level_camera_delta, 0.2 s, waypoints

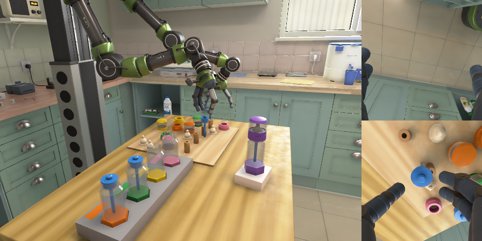R 90 273 906, 0 100 0, -55 0 84, 45, tips 0 -31 145, 12 31 147, -12 30 146. L 203 367 1300, 0 100 0, -96 0 26, 126, tips 0 75 145, 12 -74 147, -12 -74 147. Base. Camera 1262, -1 33 94, 100 2 0

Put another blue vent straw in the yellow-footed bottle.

R499501499500500500501t500500500i500500500m500499500 L500500500 B500500500
